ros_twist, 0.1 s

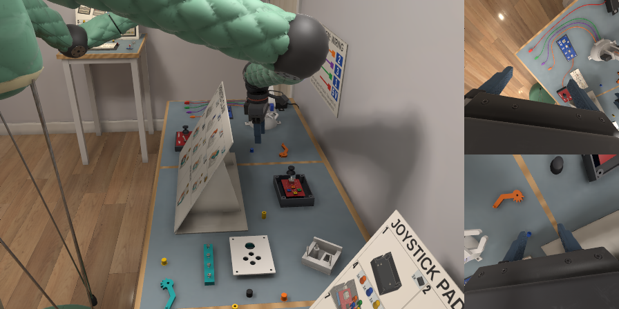R 753 -262 896, 5 -6 -100, -85 -53 -1, 62. L 906 236 1119, 2 1 -100, 0 -100 -1, 110. Base. Camera -167 -1056 1503, 61 62 -49, 71 -70 0

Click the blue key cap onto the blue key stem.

right_twist: {linear: {x: 0.059, y: 0.157, z: -0.068}, angular: {x: -0.07, y: -0.02, z: 0.94}}
right_gripper: {position: 0.062}
left_twist: {linear: {x: 0.002, y: 0.003, z: -0.002}, angular: {x: 0.00, y: 0.00, z: 0.00}}
left_gripper: {position: 0.110}
cmd_vel: {linear: {x: 0.000, y: 0.000}, angular: {z: 0.00}}
